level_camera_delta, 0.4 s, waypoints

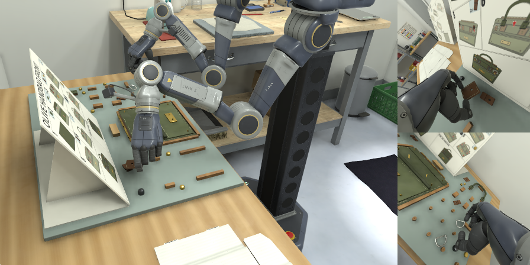R -194 566 1260, 0 100 0, -78 0 -63, 15, tips 17 26 107, 18 68 108, 6 44 74, -10 40 67, -21 39 60. L -126 597 745, 0 100 -3, -4 3 100, 18, tips 17 -24 107, 18 -68 108, 6 -45 63, -10 -42 57, -22 -42 51. Base. Camera 640, 2 55 84, 100 -4 0

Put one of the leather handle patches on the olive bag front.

R500500499500500500501t500500500i501499500m500500500r500500499l500500500 L496500539501566499485t500493497i501509496m500500500r500499499l500500500
